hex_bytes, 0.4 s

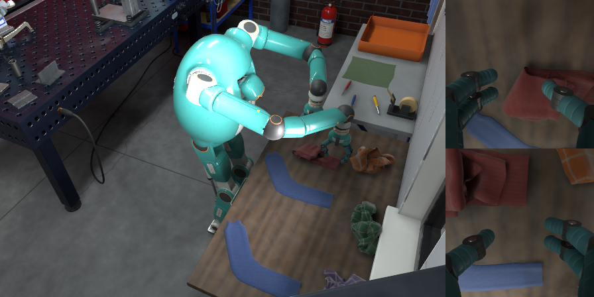R 431 1198 1153, 0 100 0, 89 0 -45, 56, tips 0 -37 145, 12 35 146, -12 36 146. L 354 1197 1332, -3 100 2, 82 3 -57, 49, tips 0 34 145, 12 -33 147, -12 -32 147. Base. Camera 2078, -3 70 71, 100 4 0

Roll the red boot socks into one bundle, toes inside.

9A27E383A7F57FF82E8ED8008008008008008008008008009A86377877AF80D8DF9BA800800800800800800800800800800800800
